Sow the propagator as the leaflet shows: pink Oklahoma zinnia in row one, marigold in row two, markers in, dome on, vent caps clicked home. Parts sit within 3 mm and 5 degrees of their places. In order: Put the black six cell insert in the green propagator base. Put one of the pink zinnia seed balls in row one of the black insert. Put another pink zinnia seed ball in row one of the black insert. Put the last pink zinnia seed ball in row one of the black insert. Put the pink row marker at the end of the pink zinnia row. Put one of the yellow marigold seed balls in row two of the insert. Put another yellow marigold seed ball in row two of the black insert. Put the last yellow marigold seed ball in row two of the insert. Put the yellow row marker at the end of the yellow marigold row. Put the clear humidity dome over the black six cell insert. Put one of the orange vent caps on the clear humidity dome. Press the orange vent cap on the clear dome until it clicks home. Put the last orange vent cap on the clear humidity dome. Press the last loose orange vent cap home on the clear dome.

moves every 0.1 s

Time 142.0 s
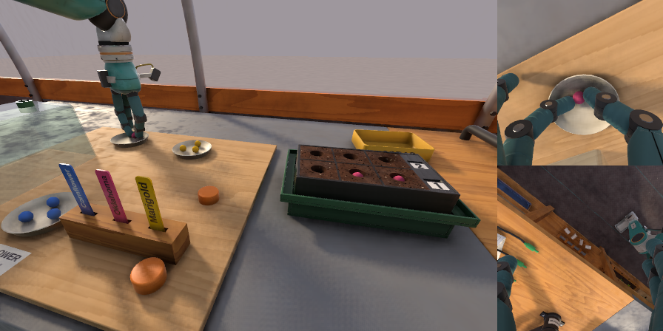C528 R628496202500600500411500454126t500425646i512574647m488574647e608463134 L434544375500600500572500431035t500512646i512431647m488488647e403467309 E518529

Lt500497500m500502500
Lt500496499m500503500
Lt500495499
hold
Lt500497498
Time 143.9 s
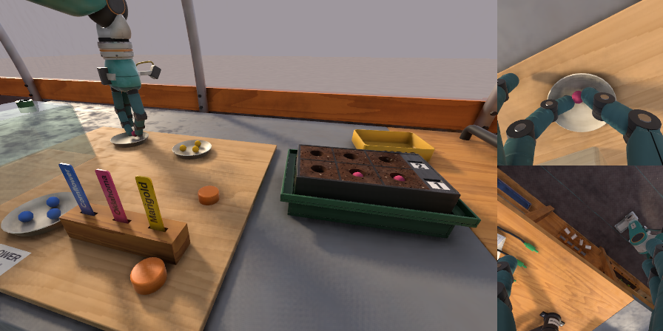C528 R628496202500600500411500454126t500425646i512574647m488574647e608463134 L435541374500600500573500431033t500510645i512431647m488487648e403466309 E518529

L515483491500498500500
L525489484500496500500
L533491480500495500500
L538492477500495500500
L542492475499495500500
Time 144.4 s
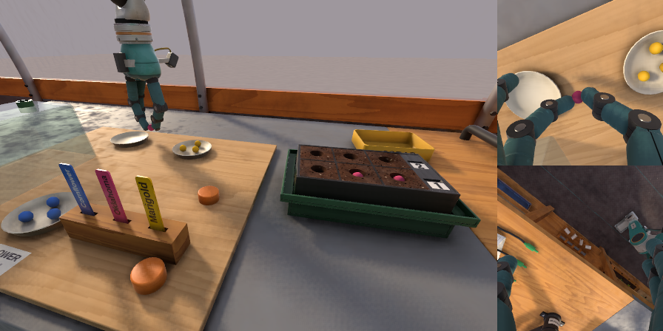C528 R628496202500600500411500454126t500425646i512574647m488574647e608463134 L451535364500600501578501437033t500510645i512431647m488487648e403461309 E518529

L545491474499495500500
L546492472500494500500
L546493470500494499500
L545494471499494499500e519495507
L544494473499494500500
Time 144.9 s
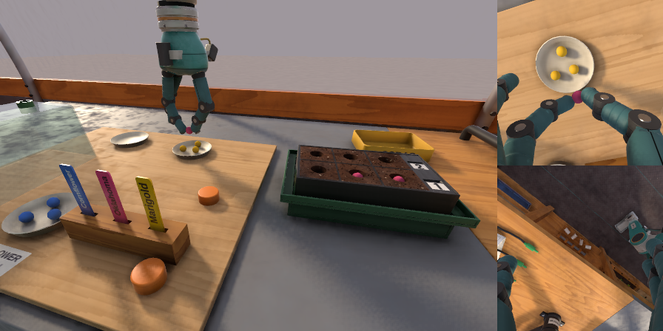C528 R628496202500600500411500454126t500425646i512574647m488574647e608463134 L475531349500600500584500446033t500510645i512431647m488487648e410460312 E518529

L544493473500494500500
L544493472500495500500
L545492472500495500500
L546493471499494500500
L546494471499494500500
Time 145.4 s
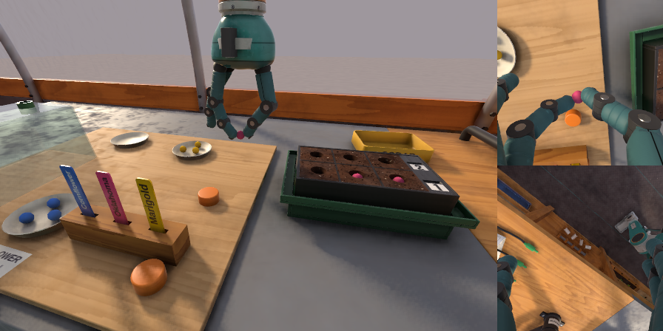C528 R628496202500600500411500454126t500425646i512574647m488574647e608463134 L499528334499600500589500455033t500510645i512431647m488487648e426459316 E518529

L546494472500494499500
L542497473500495499500e536497503
L538498475500495500500
L533500479500496500500
L527501482500496499500
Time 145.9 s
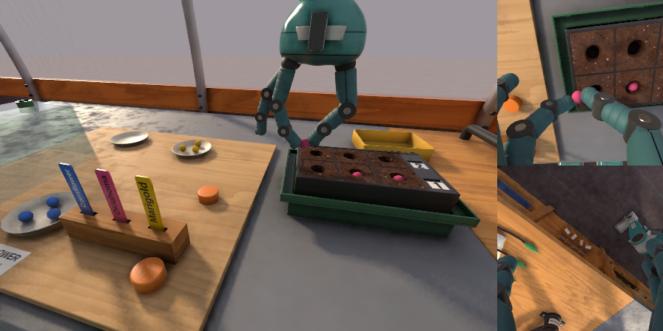C528 R628495202500600500411500454126t500425646i512574647m488574647e608463134 L520526321500600500593500463033t500510645i512431647m488487648e445458317 E518529

L518507488
L510511492500498500500
L504512497
L501509500
hold
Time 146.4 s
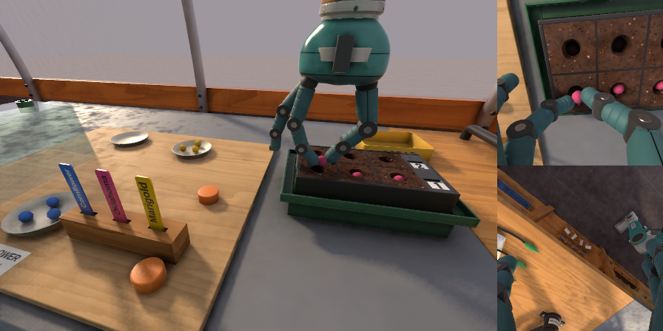C528 R628496202500600500411500454126t500425646i512574647m488574647e608463134 L524531318500600500594500466033t500510645i512431647m488487648e450461317 E518529

hold
hold
L497503498
L496504497
L497503498
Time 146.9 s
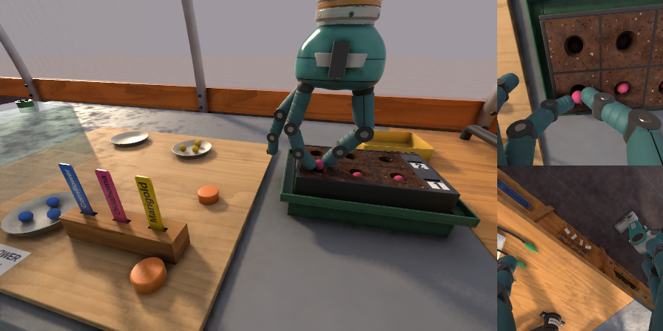C528 R628496202500600500411500454126t500425646i512574647m488574647e608463134 L523532317500600500594500466033t500510645i512431647m488487648e449462317 E518529

hold
hold
Lt500503499m500501500
Lm500500501
Lm500499500
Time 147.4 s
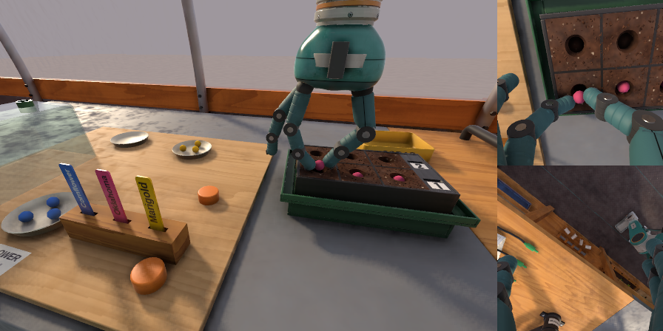C528 R628496202500600500411500454126t500425646i512574647m488574647e608463134 L523532317500600500594500466036t500512644i512431647m488488648e449462317 E518529

Lt500503500m500499500
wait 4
Lm500499501
hold
hold
L497493499500498500500
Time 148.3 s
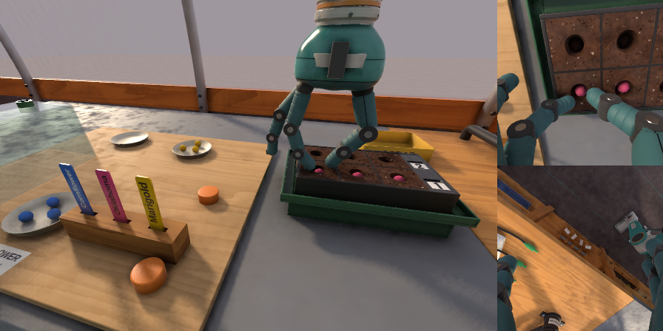C528 R628496202500600500411500454126t500425646i512574647m488574647e608463134 L523532317500600500594500466039t500515644i512431647m488487648e449462317 E518529

L492486497500496500500
L483484494500493500500t500500501m500499500
L473487491500490500500m500498500
L465488489500487500500
L459489487500485500500m500498499
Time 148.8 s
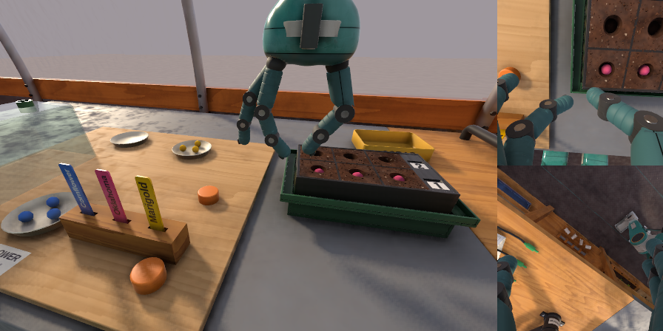C528 R628496202500600500411500454126t500425646i512574647m488574647e608463134 L512525313500600501598500481040t500515645i512431647m488485648e438457317 E518529

L455488485499483500500
L452487484499482500500t500501500
L451489483499482501500m500501499e453486487
L451491483499483501500e454485483
L453491485500483500500
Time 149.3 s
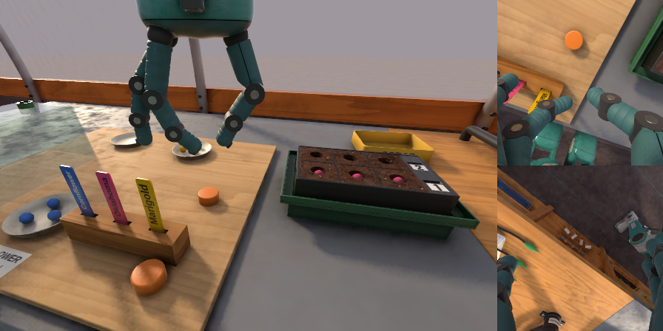C528 R628496202500600500411500454126t500425646i512574647m488574647e608463134 L486519305500600500599500513041t500516645i512431647m488485647e412450311 E518529

L457493487499484501500
L462495488499486501500
L467498489500488501500
L473502490500490500500
L481506492500492500500
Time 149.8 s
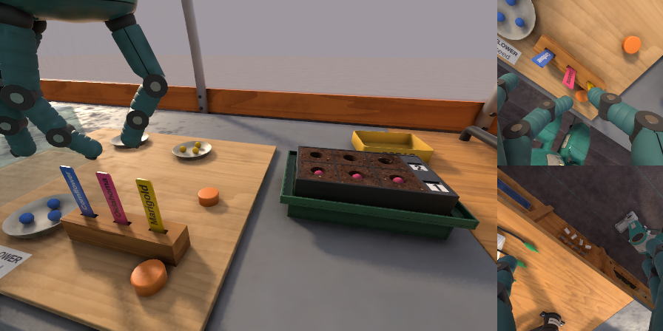C528 R628496202500600500411500454126t500425646i512574647m488574647e608463134 L468517299500600500593500536041t500516645i512431647m488485647e393447300 E518529

L491510496
L497511499499498501500
hold
L500502501500500500500
hold
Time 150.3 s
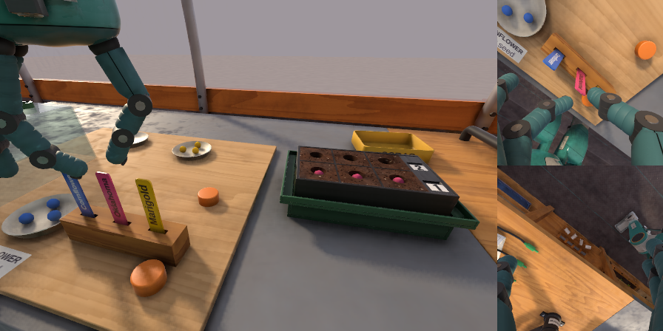C528 R628496202500600500411500454126t500425646i512574647m488574647e608463134 L464521297500600500591500542041t500516645i512431647m488485647e391448299 E518529

hold
L498503500
L497507501
L498513500
L499517500
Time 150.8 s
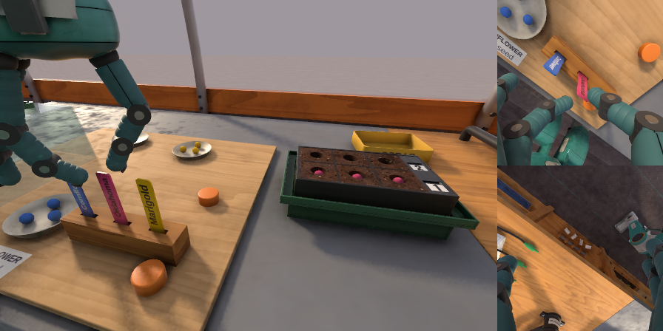C528 R628496202500600500411500454126t500425646i512574647m488574647e608463134 L463524297500600500591500542041t500516645i512431647m488485647e390450299 E518529

L500515499
L500511499
L499506499
L499502500
hold
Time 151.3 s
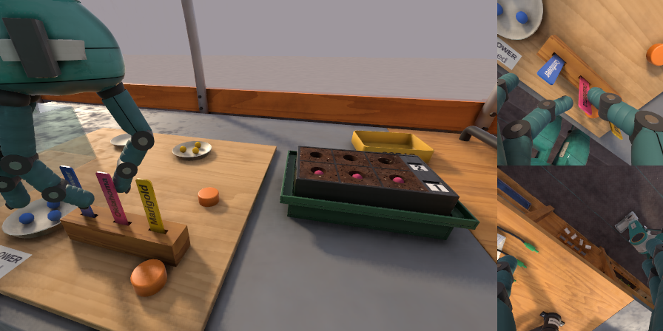C528 R628496202500600500411500454126t500425646i512574647m488574647e608463134 L463530297500600500591500541041t500516645i512431647m488485647e390453300 E518529

hold
Lt500495500m500505500
Lm500508497
Lt500494500m500508497
Lt500495499m500508497
Lm500508496
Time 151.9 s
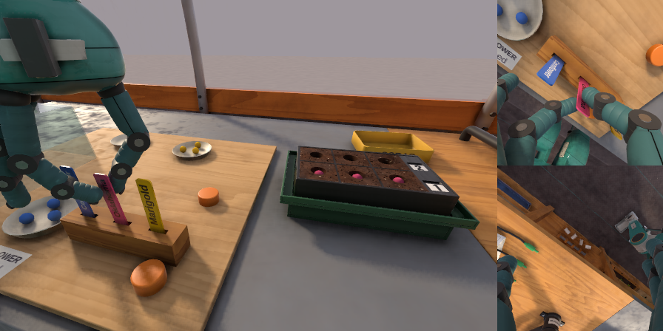C528 R628496202500600500411500454126t500425646i512574647m488574647e608463134 L463530297500600500591500542030t500510645i512431647m488494644e390453300 E518529

Lt500497499m500507496
Lt500496499m500507496
Lt500495499m500507496
Lt500495499m500507496
Lt500495499
hold
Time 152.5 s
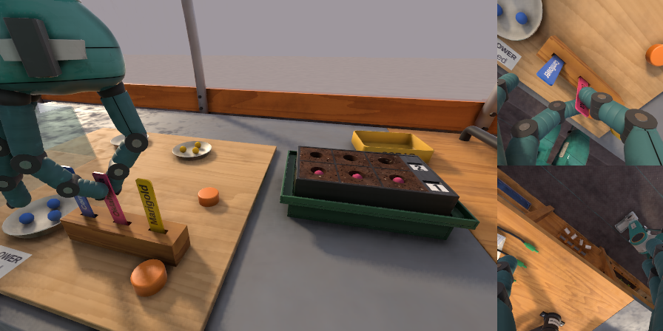C528 R628496202500600500411500454126t500425646i512574647m488574647e608463134 L463529297500600500591500542026t500507645i512431647m488498642e390453300 E518529

hold
L501490500t500496499
L502479501
L504472503e500483497
L510470508
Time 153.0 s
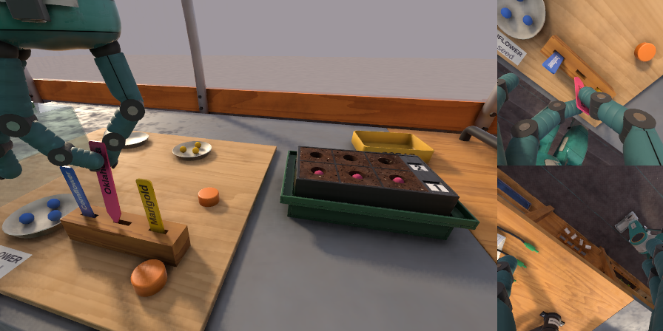C528 R628496202500600500411500454126t500425646i512574647m488574647e608463134 L464522298500600500591500542025t500507646i512431647m488498642e390448299 E518529

L524474516500500499500
L538480522
L547487523501499499500
L551492521
L552495518501500499500
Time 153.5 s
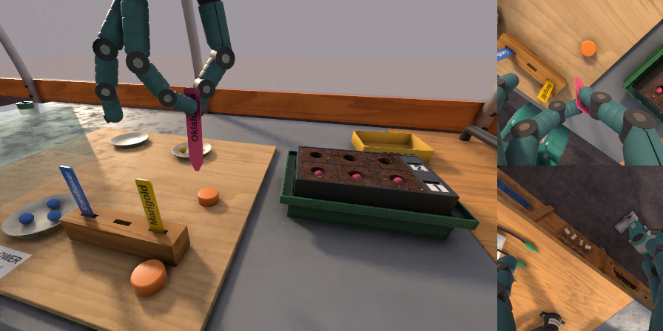C528 R628496202500600500411500454126t500425646i512574647m488574647e608463134 L487512309501600501591499542025t500507646i512431647m488498642e409447309 E518529

L551497517501500499500e549500517
L551499515502499499500
L553500512502499498500
L555498508
L557498505
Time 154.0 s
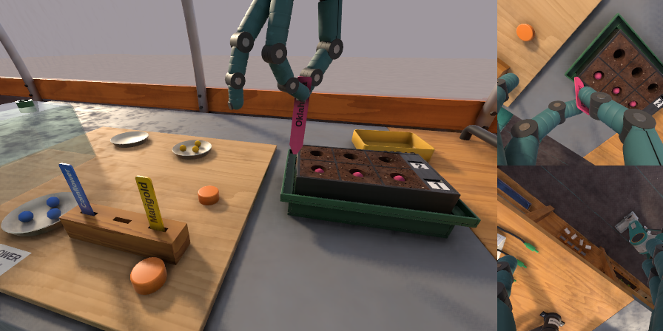C528 R628495202500600500411500454126t500425646i512574647m488574647e608463134 L513511315503600502590497543025t500507646i512431647m488498642e436448316 E518529

L556498501501500499500
L555500498502500498500
L552500494
L546500491501499498500
L541502490
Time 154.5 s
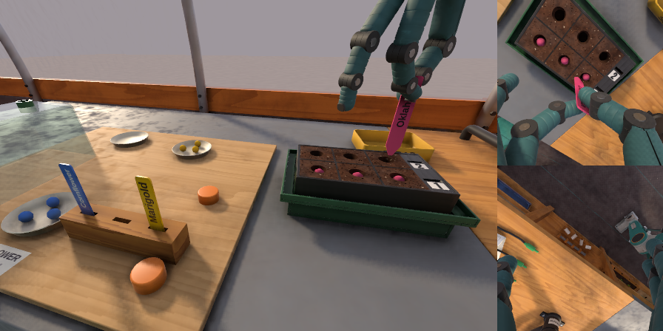C528 R628496202500600500411500454126t500425646i512574647m488574647e608463134 L543510313505600504590494544025t500507646i512431647m488498642e464450313 E518529

L536503491
L527507492501500499500
L518511493
L508511496
L502509500
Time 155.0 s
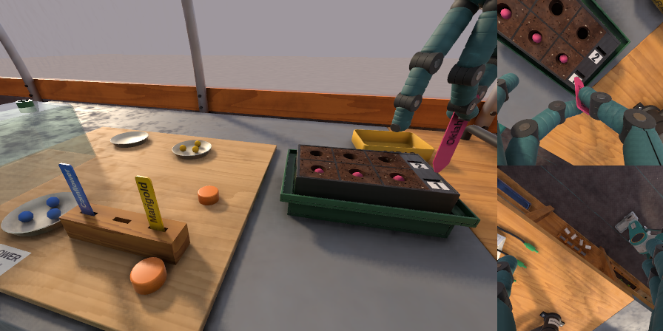C528 R628496202500600500411500454126t500425646i512574647m488574647e608463134 L554515310505600505590493544025t500507646i512431647m488498642e476453308 E518529

hold
L500502500
hold
hold
L501501500502500500500
L503504500503501501500
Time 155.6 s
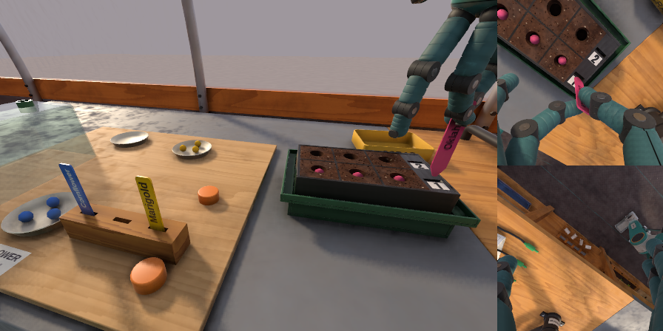C528 R628496202500600500411500454126t500425646i512574647m488574647e608463134 L554516310505600506590492543025t500507646i512431647m488498642e476453308 E518529

L503509500
L501515500
L500518500
L500518500
L500513500
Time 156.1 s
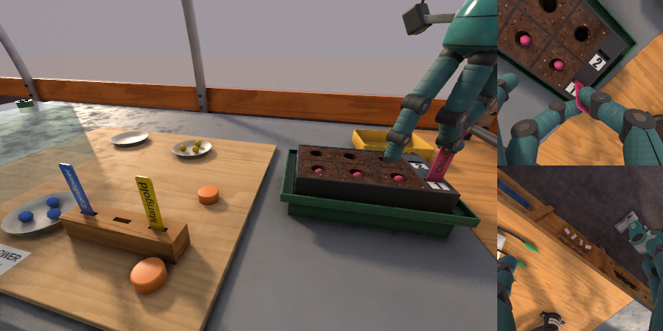C528 R628496202500600500411500454126t500425646i512574647m488574647e608463134 L555524310505600507590493543025t500507646i512431647m488498641e478457308 E518529

L499508500
hold
L500501500
hold
hold
Lt500505500m500493503
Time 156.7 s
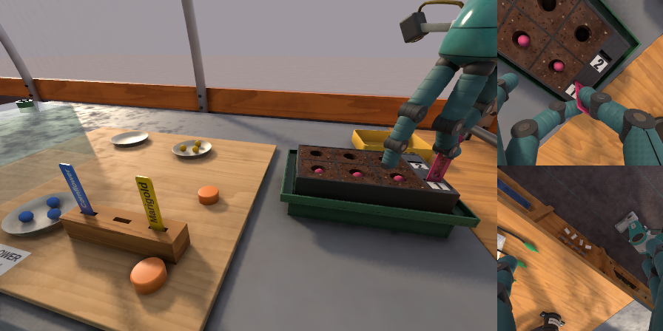C528 R628496202500600500411500454126t500425646i512574647m488574647e608463134 L555525310505600507590493543025t500507646i512431647m488498641e478458308 E518529

Lt500504499
Lt500504499m500492503
Lt500505500m500493503
Lm500493502
Lt500504501m500495502
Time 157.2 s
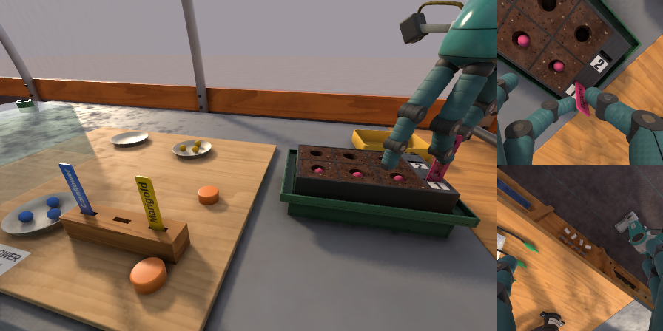C528 R628496202500600500411500454126t500425646i512574647m488574647e608463134 L555525310505600507590493543037t500514645i512431647m488488645e478458308 E518529

hold
Lt500501500
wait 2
L500490501
L499480502
L494475504
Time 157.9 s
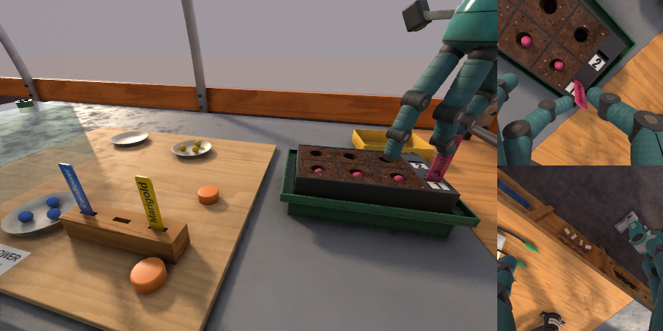C528 R628496202500600500411500454126t500425646i512574647m488574647e608463134 L554521310505600507590493543040t500515645i512431647m488486646e477456308 E518529

L487478507
L474487516e475490510
L463498523499500501500e464495513
L456506526498500501500e459500514
L454509525498501501500
